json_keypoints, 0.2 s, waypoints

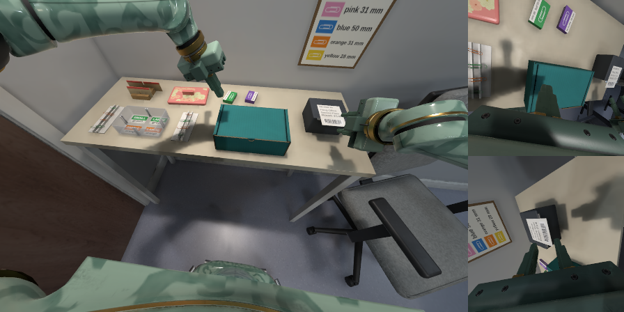R 564 -262 121, 75 2 -66, -66 0 -75, 32. L 619 105 152, 12 -37 -92, -5 -93 37, 0. Base. Camera 203 8 434, 56 7 -83, 12 -99 0
{"right": {"points": [473.2, -263.6, 199.4, 580.9, -261.8, 140.4, 546.5, -261.6, 100.9]}, "left": {"points": [604.1, 150.4, 261.9, 618.5, 96.2, 155.4, 619.4, 114.7, 147.9]}, "base": [0.0, 0.0, 0.000]}

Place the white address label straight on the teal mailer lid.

{"right": {"points": [491.3, -267.4, 184.4, 599.4, -265.8, 126.1, 565.3, -265.4, 86.3]}, "left": {"points": [604.4, 150.6, 261.5, 618.9, 96.3, 155.0, 619.8, 115.2, 147.4]}}
